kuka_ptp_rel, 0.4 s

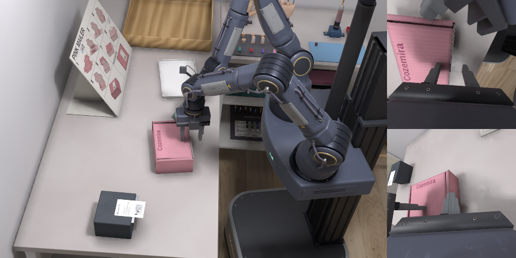R joints -9 32 -8 128 -19 -24 28, 494 -113 74, 67 35 -66, -1 -88 -47, 0. L joints -29 46 1 93 -23 53 -46, 454 -7 74, 1 0 -100, -100 3 -1, 50. Torso joints 473. Base. Camera 705 1253 1393, -14 -69 -71, -99 15 5

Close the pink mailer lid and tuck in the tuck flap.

R: PTP_REL {A1 -0.47, A2 -1.57, A3 0.13, A4 0.06, A5 0.18, A6 1.56, A7 0.14}
L: PTP_REL {A1 -0.22, A2 -0.96, A3 0.19, A4 -0.07, A5 0.24, A6 1.06, A7 -0.10}
L: GRIP(50.2)
